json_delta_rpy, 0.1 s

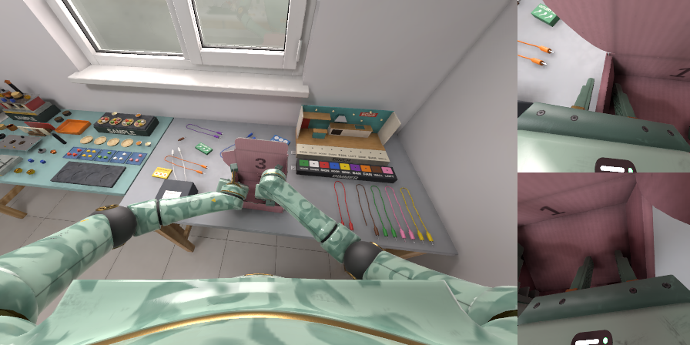R 434 -47 17, 27 -3 -96, -10 -99 0, 40. L 502 109 27, 70 12 -71, -14 -94 -30, 34. Base. Head 0 54. Camera 109 0 653, 58 0 -81, 0 -100 0

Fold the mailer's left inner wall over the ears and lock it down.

{}
